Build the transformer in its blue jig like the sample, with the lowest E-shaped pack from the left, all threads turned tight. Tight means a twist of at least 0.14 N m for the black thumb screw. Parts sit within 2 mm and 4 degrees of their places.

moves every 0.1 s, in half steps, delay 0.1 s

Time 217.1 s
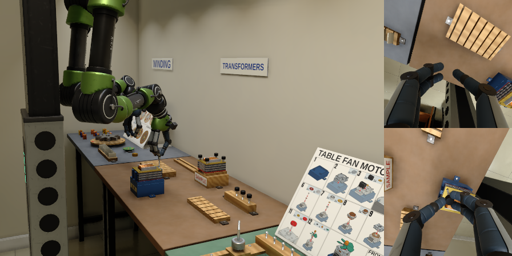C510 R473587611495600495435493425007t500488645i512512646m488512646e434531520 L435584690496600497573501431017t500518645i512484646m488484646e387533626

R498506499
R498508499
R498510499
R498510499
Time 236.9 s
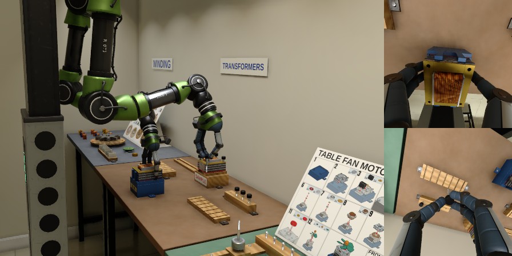C510 R519578568496600503420495559007t500488645i512512646m488512646e431534537 L465607616500600500543500410078t500548645i512453647m488453647e374532647

L498488499t500506500i500495500m500495500
L498488499
Lt500494500i500505500m500505500
Lt500489500i500511500m500511500
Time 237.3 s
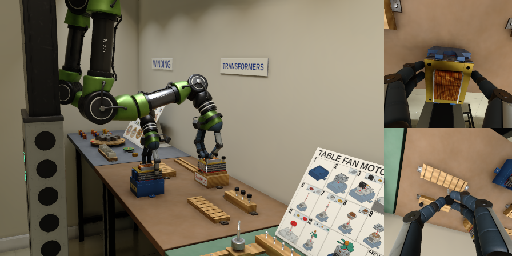C510 R519578568496600503420495559007t500488645i512512646m488512646e431534537 L465606616500600500543500410088t500554645i512448647m488448647e374532647

Lt500496500i500503500m500503500
Lt500493500i500505500m500505500
Lt500488500i500508500m500508500
Lt500487500i500509500m500509500
Lt500485498i500512499m500512499
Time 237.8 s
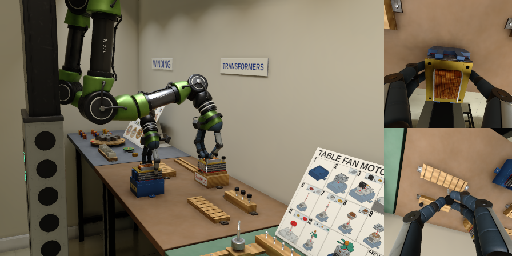C510 R519578568496600503420495559007t500488645i512512646m488512646e431534537 L465605615500600500543500410074t500546645i512454647m488454647e374532647

hold
L497498501
Lt500486499
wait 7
Lt500489500i500508500m500508500
Lt500496500i500503500m500503500
L500496500t500501500i500499500m500499500
Lt500502500i500498500m500498500
L498496499t500503500i500497500m500497500
Rt500511495m500490495 Lt500504500i500496500m500496500
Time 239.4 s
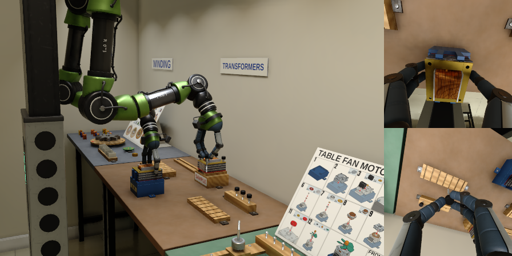C510 R519578568496600503420495559007t500488645i512512646m488512646e431534537 L465605616500600500543500410078t500548645i512453647m488453647e374532647

Lt500506500i500494500m500494500
Lt500504500i500496500m500496500
hold
hold
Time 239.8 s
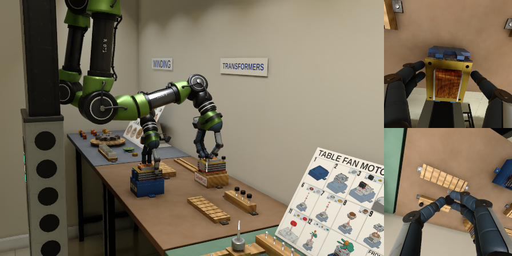C510 R519578568496600503420495559007t500488645i512512646m488512646e431534537 L465605616500600500543500410089t500554645i512448647m488447647e374532647

L500494500
L500486500
L500472500
L497458501
L495446506
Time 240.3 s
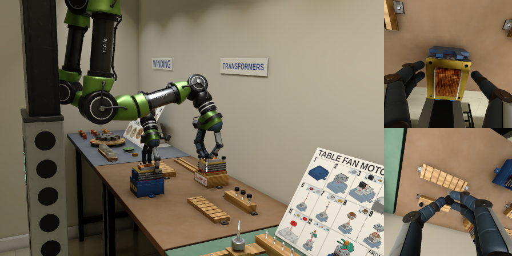C510 R519578568496600503420495559007t500488645i512512646m488512646e431534537 L465603616500600500543500410089t500554645i512448647m488447647e374532647

L491438514500498500500
L482440538499494502500
L471448566499490502500t500495500i500504500m500504500
L458462602499486502500t500487500i500512500m500512500
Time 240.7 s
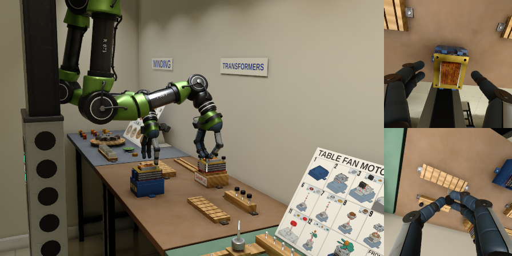C510 R519578568496600503420495559007t500488645i512512646m488512646e431534537 L464594618500600500544500410089t500554645i512448647m488447647e371532647

L446476625499482502500t500487500i500512500m500512500
L440484642501480503500t500487500i500512500m500512500
L439488646500480504500t500488500i500512500m500512500
L440488648500480504500t500488500i500512500m500512500
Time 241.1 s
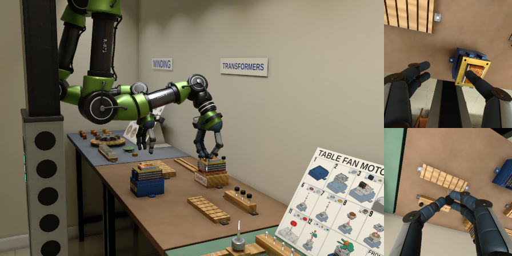C510 R519578568496600503420495559007t500488645i512512646m488512646e431534537 L457588637499600499553499415064t500540645i512460647m488459647e363529637

L440488648500480504500t500488500i500512500m500512500
L439488650501480503500t500488500i500512500m500512500
L437488649500480504500t500488500i500512500m500512500
L439490646500480504500t500497499i500503499m500503499
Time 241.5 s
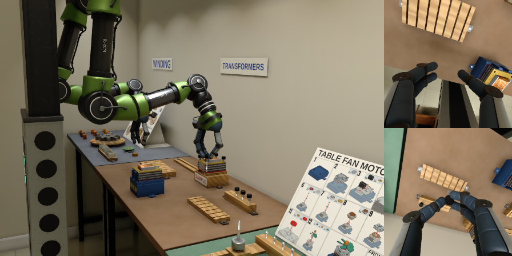C510 R518578568496600503420495559007t500488645i512512646m488512646e431534537 L447586661498600497562499422034t500525645i512474647m488474647e370529623

L444490635502480505500t500486495i500512496m500512496
L453492611503484504500t500498500i500502500m500502500
L465494581503488504500t500488496i500510497m500510497
L479496548501494503500t500504503i500499502m500499502
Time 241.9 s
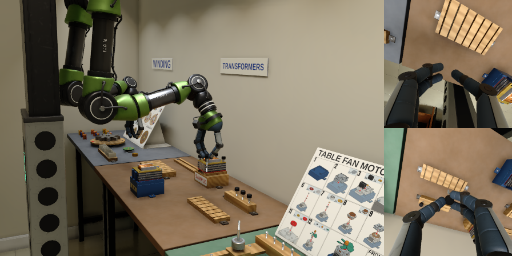C510 R519578568496600503420495559007t500488645i512512646m488512646e431534537 L438585684497600497570500429013t500514643i512484645m488484645e384532624

Lt500496499i500504499m500504499
Lt500506503i500497502m500497502
hold
hold
